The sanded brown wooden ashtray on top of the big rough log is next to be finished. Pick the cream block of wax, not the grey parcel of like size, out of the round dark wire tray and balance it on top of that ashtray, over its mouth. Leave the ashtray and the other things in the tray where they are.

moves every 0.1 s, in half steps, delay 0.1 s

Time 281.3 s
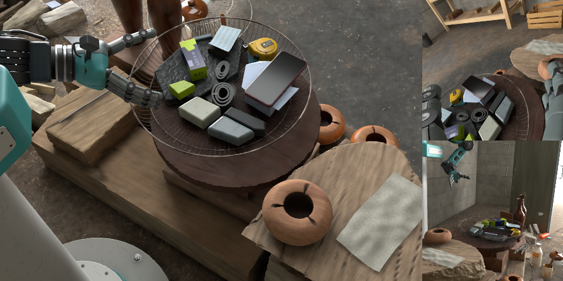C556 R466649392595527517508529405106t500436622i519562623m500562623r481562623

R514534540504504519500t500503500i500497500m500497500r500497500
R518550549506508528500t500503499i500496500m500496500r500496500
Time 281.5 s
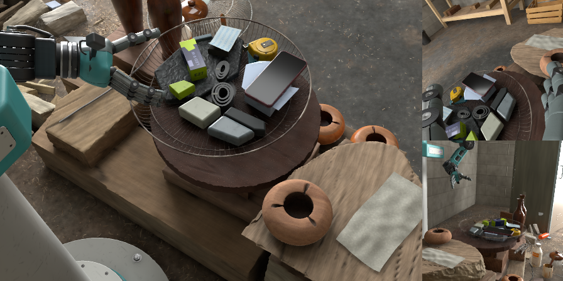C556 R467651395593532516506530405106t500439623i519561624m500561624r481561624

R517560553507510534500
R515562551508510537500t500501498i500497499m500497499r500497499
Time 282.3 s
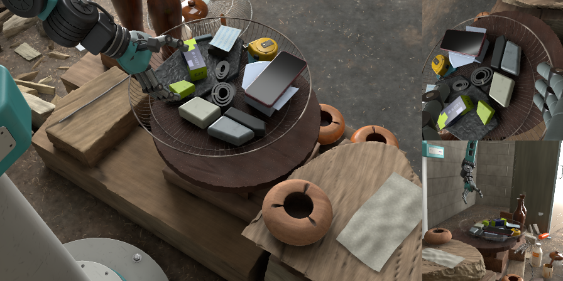C556 R473677413569572506473534410090t500446622i519551623m500551623r481551623

R513566532502516535500t500506500i500495500m500495500r500495500
R516570528502516535500t500508500i500495500m500495500r500495500
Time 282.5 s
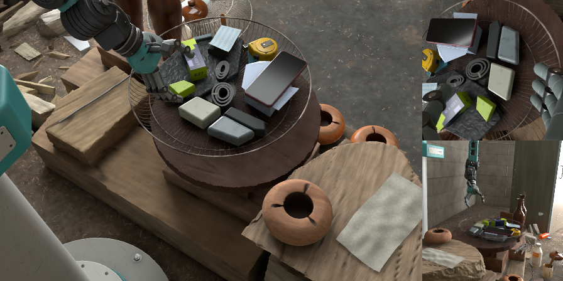C556 R474684416560580504464531412085t500449622i519548623m500548623r481548623

R519576527500516535500t500508500i500495500m500495500r500495500
R520578521499516533500t500502500i500496500m500496500r500496500
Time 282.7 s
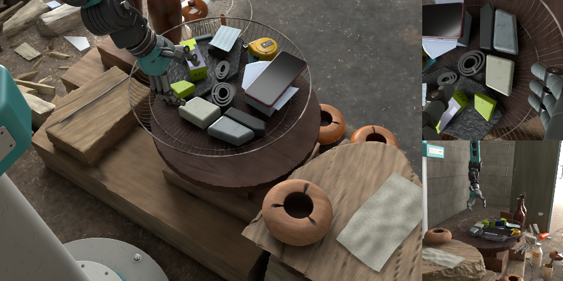C556 R476692419549587501455526415078t500452622i519545623m500545623r481545623

R519570515500514527500t500501500i500497500m500497500r500497500
R517554508500510518500t500501500
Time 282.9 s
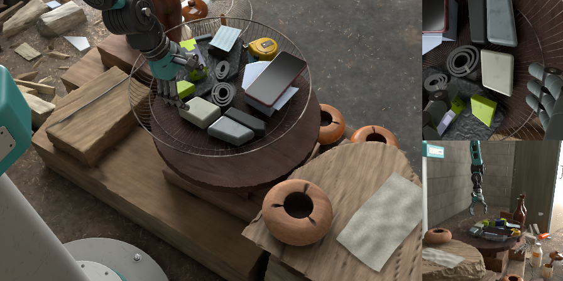C556 R478700421539592497447520418074t500454622i519543623m500543623r481543623

R510532502500506510500t500503500
Rt500507500i500495500m500495500r500495500
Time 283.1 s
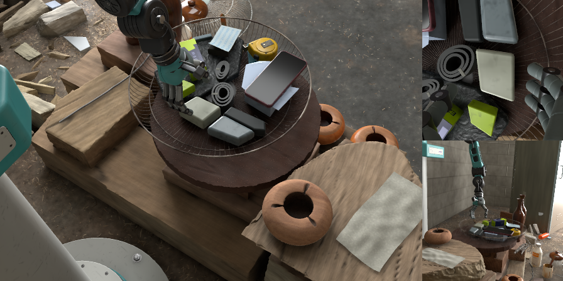C556 R480705422534594496443517419073t500454622i519542623m500542623r481542623

Rt500501500i500499500m500499500r500499500
R500500500t500503500i500498500m500498500r500498500
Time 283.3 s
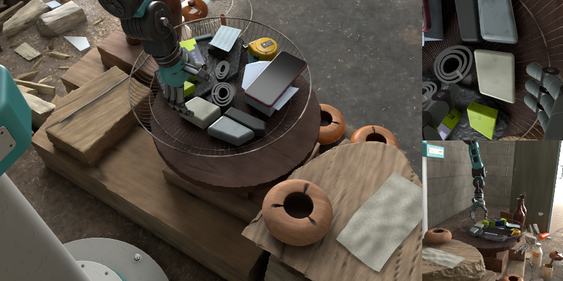C556 R480706422533594496443517420068t500457622i519540623m500540623r481540623

Rt500499500i500502500m500502500r500502500
R500508502
R501520504
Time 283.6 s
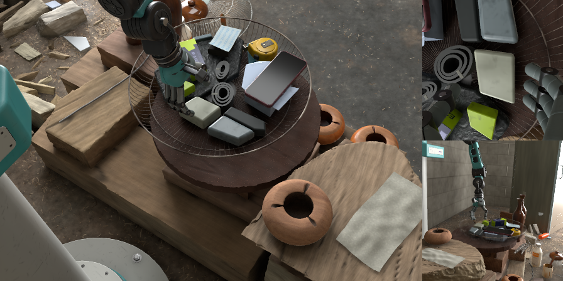C556 R480706422533594496443517420067t500458622i519540623m500540623r481540623

R499532504
R497540503
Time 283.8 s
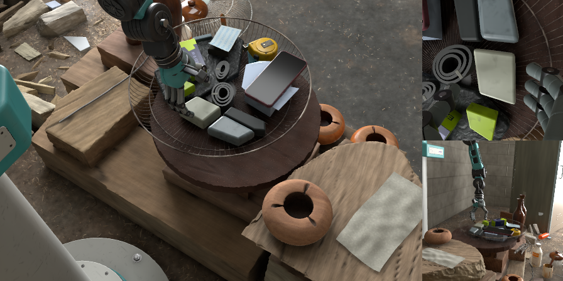C556 R480708422533594496443517420069t500457622i519541623m500541623r481541623

R497540503
R498534502t500501500i500499500m500499500r500499500
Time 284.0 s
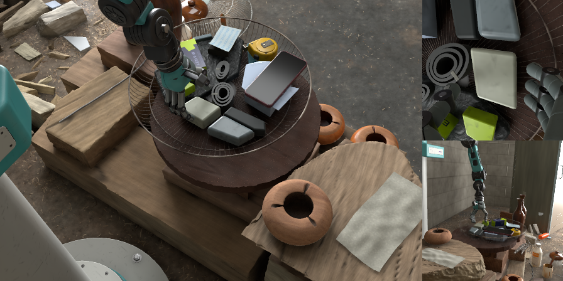C556 R480712423533594496443517420069t500457622i519541623m500541623r481541623

R498528500t500503500
R500522500t500509499i500496500m500496500r500496500
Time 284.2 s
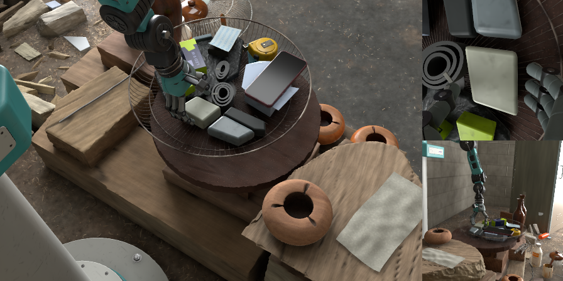C556 R479717423533594496443517420069t500457622i519541623m500541623r481541623

R500514500t500503500i500498500m500498500r500498500
R500506500t500508499i500495500m500495500r500495500
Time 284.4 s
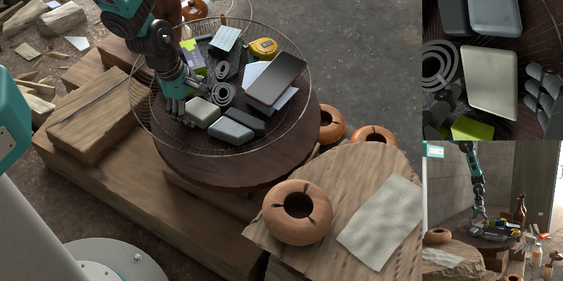C556 R479719423533594496443517420066t500459622i519540623m500540623r481540623

Rt500497500i500501500m500501500r500501500
Ri500499500m500499500r500499500
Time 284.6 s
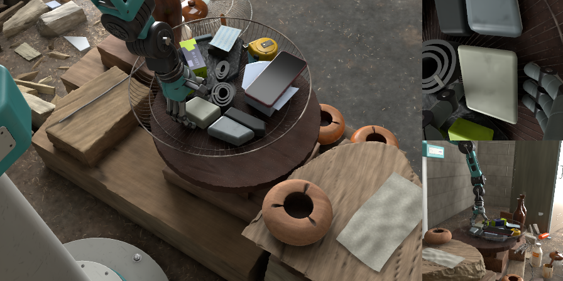C556 R479719423533594496443517420061t500462622i519539623m500539623r481539623

Rt500499500i500497500m500497500r500497500
Rt500504500i500493500m500493500r500493500
Rt500508500i500495500m500495500r500495500
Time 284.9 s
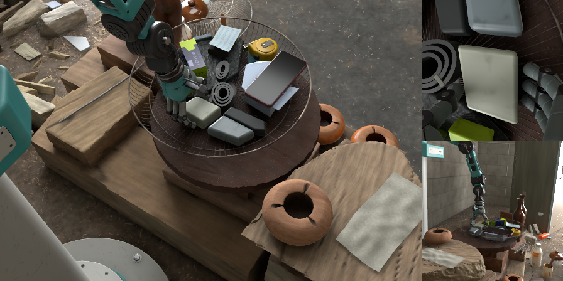C556 R479719423533594496443517420062t500461622i519538623m500538623r481538623

Rt500505500i500495500m500495500r500495500
Rt500501500i500495500m500495500r500495500
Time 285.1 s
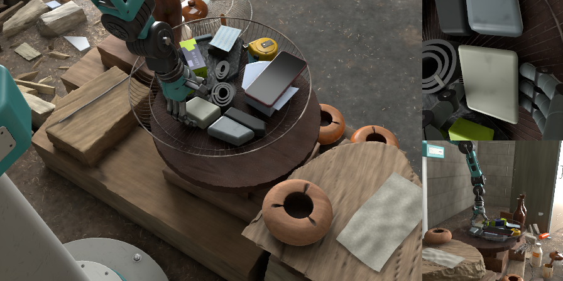C556 R479719423533594496443517420055t500464622i519534623m500534623r481534623

Ri500499500m500499500r500499500
Rt500508499i500497500m500497500r500497500
